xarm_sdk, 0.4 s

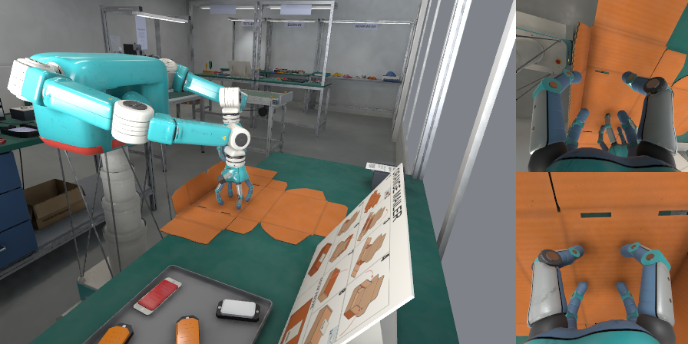R 539 -33 15, 0 1 -100, -70 72 1, 70, tips 0 -42 123, 42 0 123, 0 42 123, -41 0 123. L 449 129 103, 9 -1 -100, 52 85 3, 70, tips 0 45 123, 45 0 124, 0 -38 123, -45 0 123. Base. Camera 933 -836 475, -34 86 -37, 92 39 5
right.set_servo_cartesian([538.7, -33.4, 15.0, 179.6, 0.2, -135.9])
right.set_gripper_position(472)
right.move_thumb(0.0, -41.6, 123.1)
right.move_index(42.2, 0.0, 122.7)
right.move_middle(0.0, 41.8, 123.2)
right.move_ring(-41.4, 0.0, 123.0)
left.set_servo_cartesian([449.3, 128.7, 102.6, 178.1, 4.6, 148.4])
left.set_gripper_position(471)
left.move_thumb(0.0, 44.9, 123.4)
left.move_index(45.2, 0.0, 123.6)
left.move_middle(0.0, -38.4, 123.0)
left.move_ring(-44.7, 0.0, 123.1)
base.move(0.0, 0.0, 0.0)

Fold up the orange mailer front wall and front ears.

right.set_servo_cartesian([538.2, -32.7, 4.2, 179.9, 0.2, -136.0])
right.set_gripper_position(470)
right.move_thumb(0.0, -41.9, 123.1)
right.move_index(38.1, 0.0, 123.2)
right.move_middle(0.0, 40.8, 124.1)
right.move_ring(-46.7, 0.0, 123.9)
left.set_servo_cartesian([433.1, 172.2, 106.1, 179.8, 2.0, 163.9])
left.set_gripper_position(510)
left.move_thumb(0.0, 45.1, 123.1)
left.move_index(44.8, 0.0, 123.6)
left.move_middle(0.0, -44.3, 123.0)
left.move_ring(-45.0, 0.0, 123.1)
base.move(-0.1, 0.0, 0.0)
